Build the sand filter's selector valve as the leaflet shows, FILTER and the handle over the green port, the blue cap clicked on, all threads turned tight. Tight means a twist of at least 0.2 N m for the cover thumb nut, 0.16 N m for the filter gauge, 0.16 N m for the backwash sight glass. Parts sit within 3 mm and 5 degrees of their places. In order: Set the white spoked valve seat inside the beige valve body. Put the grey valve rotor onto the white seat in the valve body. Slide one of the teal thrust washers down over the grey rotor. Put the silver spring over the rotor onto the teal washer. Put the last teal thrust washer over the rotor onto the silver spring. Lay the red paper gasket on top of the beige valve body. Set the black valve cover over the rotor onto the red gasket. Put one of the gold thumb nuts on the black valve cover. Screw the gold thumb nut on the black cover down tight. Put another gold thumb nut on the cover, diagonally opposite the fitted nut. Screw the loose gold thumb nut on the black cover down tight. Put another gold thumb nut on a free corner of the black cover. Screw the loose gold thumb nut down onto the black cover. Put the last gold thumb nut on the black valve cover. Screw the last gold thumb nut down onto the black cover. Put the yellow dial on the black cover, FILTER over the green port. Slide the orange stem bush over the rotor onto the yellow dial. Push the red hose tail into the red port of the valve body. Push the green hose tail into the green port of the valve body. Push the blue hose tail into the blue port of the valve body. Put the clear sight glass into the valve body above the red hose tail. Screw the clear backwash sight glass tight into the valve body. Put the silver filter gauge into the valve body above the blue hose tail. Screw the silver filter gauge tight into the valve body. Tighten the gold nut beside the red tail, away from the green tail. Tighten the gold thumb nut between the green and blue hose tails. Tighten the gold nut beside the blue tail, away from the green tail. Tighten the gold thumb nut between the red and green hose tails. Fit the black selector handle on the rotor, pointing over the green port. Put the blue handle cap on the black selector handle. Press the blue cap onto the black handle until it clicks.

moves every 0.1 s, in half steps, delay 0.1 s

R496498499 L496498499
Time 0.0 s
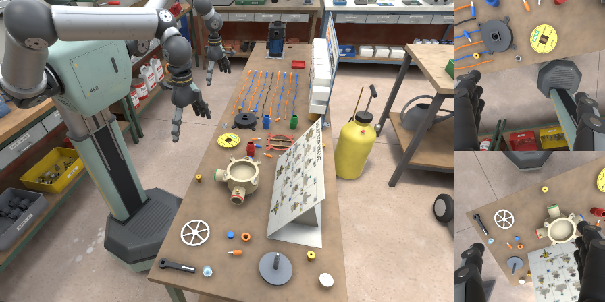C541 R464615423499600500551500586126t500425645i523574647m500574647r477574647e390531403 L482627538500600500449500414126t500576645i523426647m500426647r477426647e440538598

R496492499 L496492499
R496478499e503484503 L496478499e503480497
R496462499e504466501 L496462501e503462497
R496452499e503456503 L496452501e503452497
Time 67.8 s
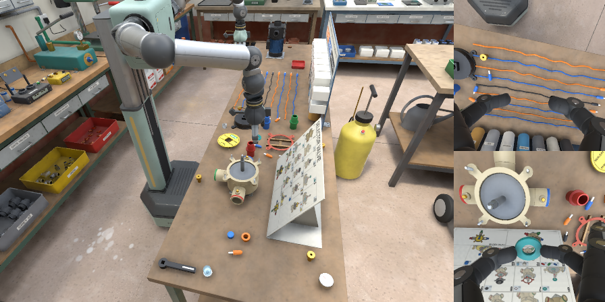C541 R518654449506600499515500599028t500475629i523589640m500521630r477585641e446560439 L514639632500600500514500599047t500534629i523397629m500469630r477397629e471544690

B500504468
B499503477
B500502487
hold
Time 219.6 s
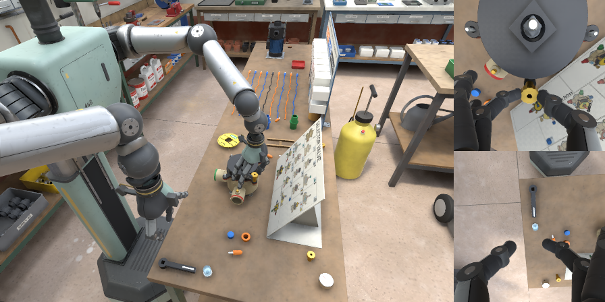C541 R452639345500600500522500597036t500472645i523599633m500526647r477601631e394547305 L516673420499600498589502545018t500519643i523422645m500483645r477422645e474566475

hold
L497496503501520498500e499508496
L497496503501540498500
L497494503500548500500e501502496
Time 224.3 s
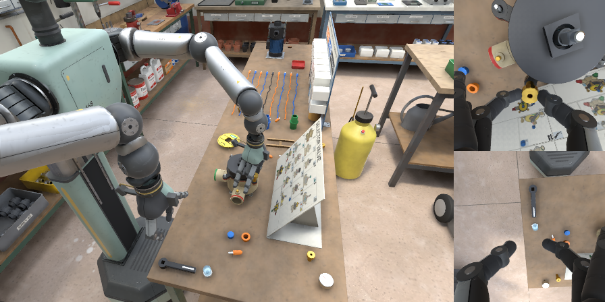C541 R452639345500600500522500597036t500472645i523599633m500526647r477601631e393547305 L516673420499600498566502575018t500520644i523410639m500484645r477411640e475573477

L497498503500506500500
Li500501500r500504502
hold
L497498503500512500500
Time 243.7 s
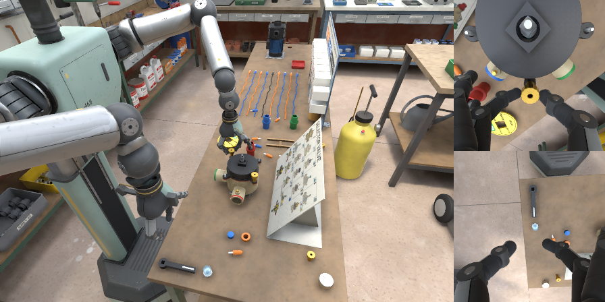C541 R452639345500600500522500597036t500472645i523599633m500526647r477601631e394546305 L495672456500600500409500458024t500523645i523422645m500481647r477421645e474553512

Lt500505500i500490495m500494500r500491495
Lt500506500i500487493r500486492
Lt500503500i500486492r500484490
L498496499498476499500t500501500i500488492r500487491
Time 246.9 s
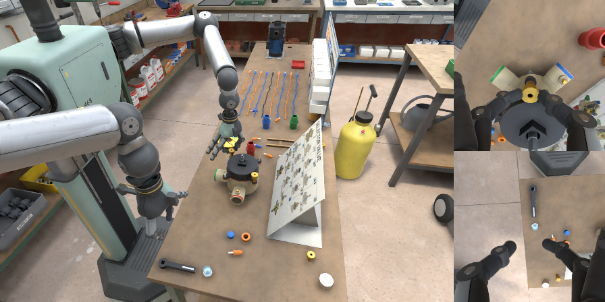C541 R452639345500600500522500597036t500472645i523599633m500526647r477601631e394545305 L495671456498600498596502529019t500520644i523407637m500484645r477408637e474566519

L498496499499618498500r500507504
L498496501498618499500i500502501r500507504
L498496501498620499500i500502501r500507504
L498496499499620498500i500503501r500507503
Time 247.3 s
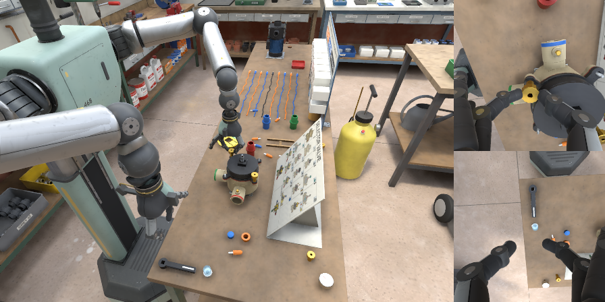C541 R452639345500600500522500597036t500472645i523599633m500526647r477601631e394546305 L495671456498600499583501444019t500520644i523412640m500484645r477416642e474562518

L498496499499620498500i500504502
L498496499498620499500i500504502m500528486e499472481
L498496499498618499500i500505503r500501501
L498496499499620498500
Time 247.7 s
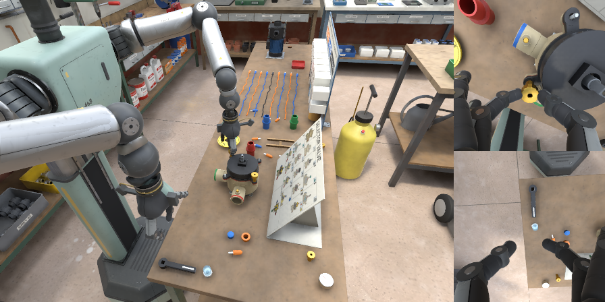C541 R452639345500600500522500597036t500472645i523599633m500526647r477601631e394546305 L495671456498600499509499400019t500520644i523416642m500483645r477422645e474557515

L498496501499620498500e499490487
L498496501498618499500
L498494501498620499500
L498494501500594500500t500490496m500515494
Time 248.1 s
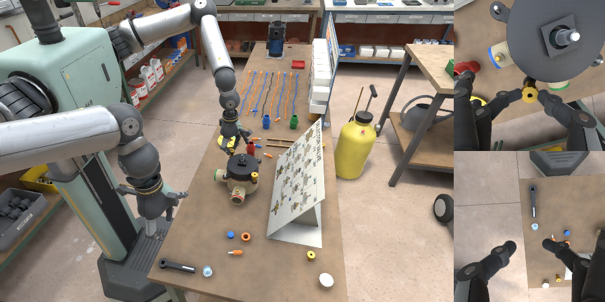C541 R452639345500600500522500597036t500472645i523599633m500526647r477601631e393546305 L495671456498600499428498431019t500520644i523419644m500484645r477422645e473553512

L498496501500546500500t500499500m500501500
Lt500501500m500499500
hold
Lt500501499m500500499
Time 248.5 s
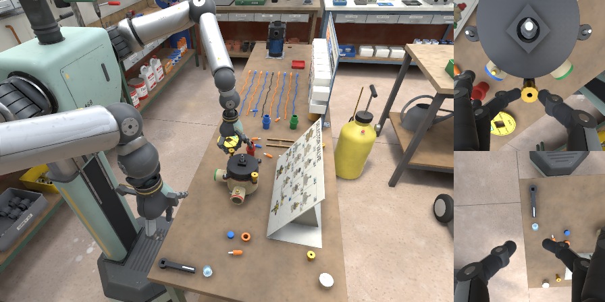C541 R452639345500600500522500597036t500472645i523599633m500526647r477601631e393546305 L495671456498600499410498457023t500521645i523419644m500481646r477422645e473550510

L498498501500500500500
Lt500504500m500498500
Lm500497500
L498498501500484500500t500502500
L498500501500442500500t500501500i500495497m500498500r500494497e505534520
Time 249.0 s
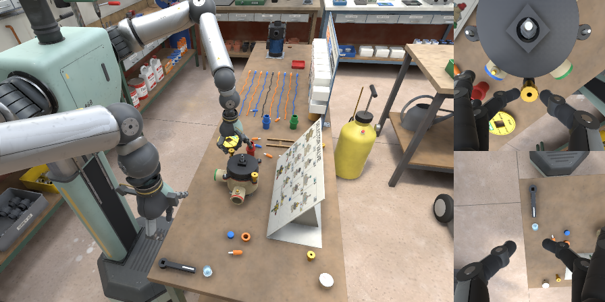C541 R452639345500600500522500597036t500472645i523599633m500526647r477601631e394546305 L495671456498600499410498456028t500524644i523419644m500479646r477422645e473550510

L498500501500408500500t500501500i500488493m500498500r500486492
L499500504500394500500i500484489m500498501r500486492
L498498501500392500500i500488492r500487491
L496496501502392501500t500501501i500490493r500488492
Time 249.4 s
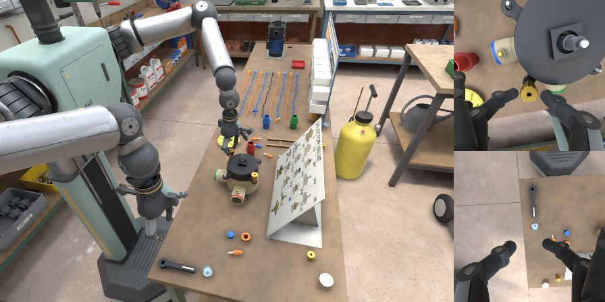C541 R452639345500600500522500597036t500472645i523599633m500526647r477601631e394546305 L495671456499600498457498410031t500525644i523408637m500477646r477410639e474557515

L498496501502392501500i500493494r500490493
L498496501500392500500i500495496r500493494
L498498501500392500500i500497497
L498500501499394502500i500497497r500498498
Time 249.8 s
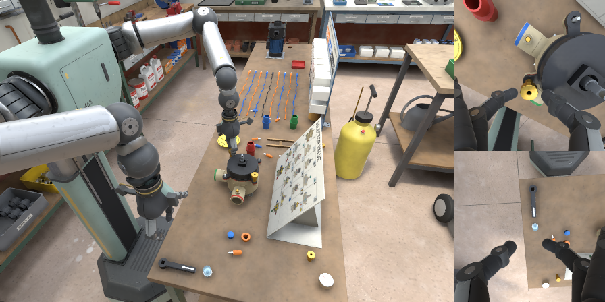C541 R452639345500600500522500597036t500472645i523599633m500526647r477601631e394546305 L495670456499600499535499406032t500526645i523401632m500476647r477400631e474562518

L498500501499392502500i500497497r500498498e501512496
L498500501502394501500i500496496
L498500499502394501500i500497498
L498502499500392500500e501522504
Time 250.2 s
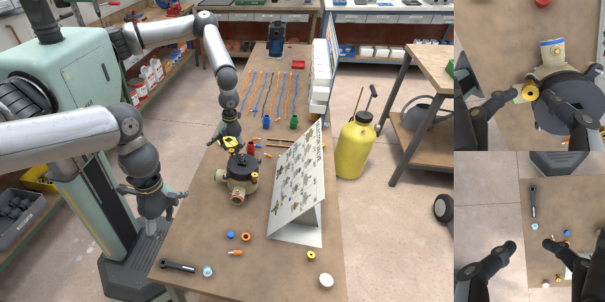C541 R452639345500600500522500597036t500472645i523599633m500526647r477601631e394546305 L495671456499600499592501460032t500526645i523401632m500476647r477402633e474566519

L498502501500392500500i500496497r500497498
L498500501499392502500i500498498
L498500501499392502500t500497500m500503500r500495496
L498498501502392501500t500494500m500505500e501516498
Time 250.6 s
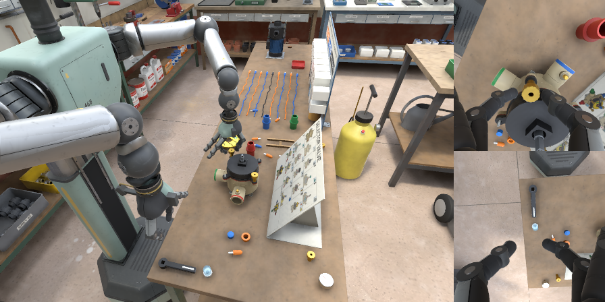C541 R452639345500600500522500597036t500472645i523599633m500526647r477601631e394546305 L495671456499600498592502539032t500526645i523398630m500476647r477400632e474571521

L498498499502394501500m500505500e504496493
Re504502501 L498498499500394500500t500499500m500501500e502494492
L496498499500408500500t500493498i500499499m500509497r500501500
L498498499500450500500t500486495i500502501m500519492r500503502
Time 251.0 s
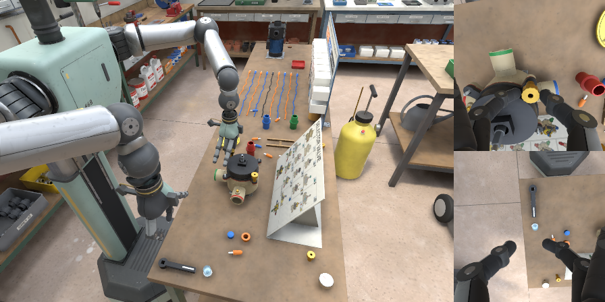C541 R452639345500600500522500597036t500472645i523599633m500526647r477601631e394546305 L495671456499600499538502593025t500523646i523400632m500480647r477399630e474572521

L498500501500502500500t500479491i500505504m500529486r500506505
L498498501500564500500i500506505m500525487r500506504
L498498501500604500500t500478491i500505503m500527487r500505503e504480493
L498498501498618499500t500479491i500503502r500503502
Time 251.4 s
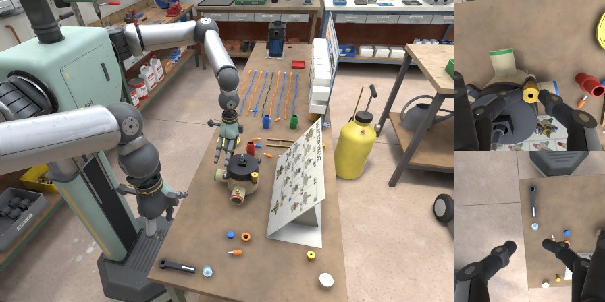C541 R452639345500600500522500597036t500472645i523599633m500526647r477601631e394546305 L495671456499600499553502585019t500521644i523407637m500484645r477408638e474572521

L498496501498620499500i500503502r500501500
L498498501498618499500i500506503e502476486
L498498499501620498500
L498496499499620498500e501486488
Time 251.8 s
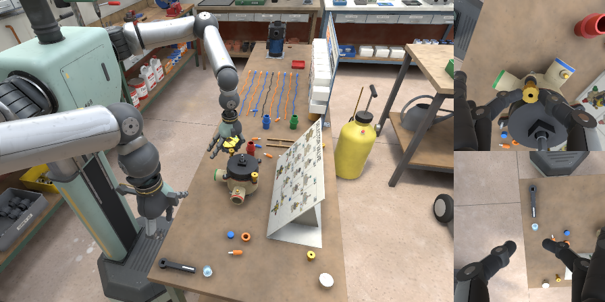C541 R452639345500600500522500597036t500472645i523599633m500526647r477601631e394546305 L495671456498600499599502512019t500521644i523413641m500484645r477415642e474567520

L498496499498620499500i500505503r500496498
L498496499498620499500i500506503
L498496499499618498500
L496496499499620498500
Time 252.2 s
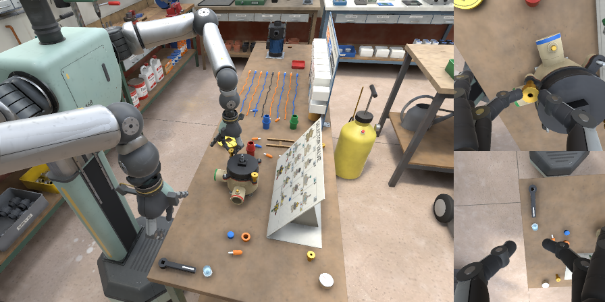C541 R453639345500600500522500597036t500472645i523599633m500526647r477601631e393547305 L495671456498600499572500431019t500520644i523419644m500484645r477413641e474563518

L496496499499622498500e501472482
L496496499498620499500
L496496499498620499500
L496496499498618499500
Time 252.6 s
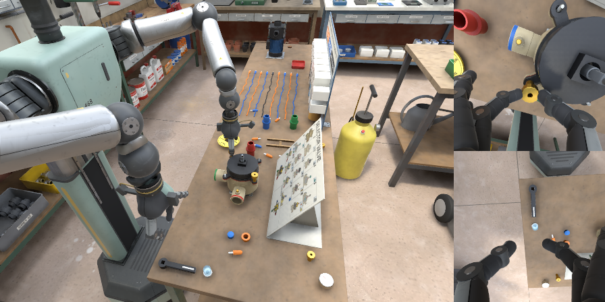C541 R453639345500600500522500597036t500472645i523599633m500526647r477601631e394546305 L495671456499600499491499400019t500520644i523421645m500484645r477411640e474557515

L496496499498620499500e498470477
L496496499498618499500
L496496501498602499500t500488496i500501500m500518493r500501500
L496496501498558499500t500498499i500501500m500503499r500501500
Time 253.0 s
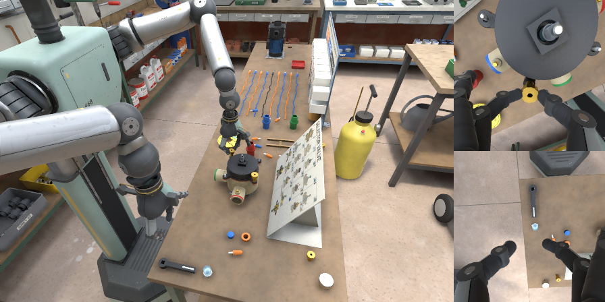C541 R452639345500600500522500597036t500472645i523599633m500526647r477601631e394546305 L495671456499600499418498443019t500520644i523421645m500483645r477411640e473551511

Lt500501500i500499500m500499500r500499500e501508502
L496496501500502500500i500499500
Lt500501500r500499500
Lt500502500m500501500
